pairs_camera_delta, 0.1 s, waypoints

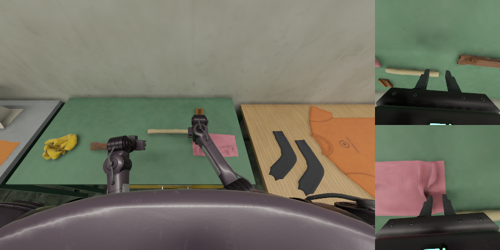R 58 97 807, -1 56 83, -100 1 -2, 24. L -260 110 686, 0 15 99, -100 0 0, 40. Base. Head 0 56. Camera 1643, 0 -56 -83

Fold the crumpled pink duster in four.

R: position x=-1 y=-7 z=+1 rotation rx=-0.1 ry=-1.7 rz=-2.7 | L: position x=+0 y=+0 z=+0 | base forward=+0 left=+0 turn_left=+0.0 | head pan=+0.0 tilt=-0.3
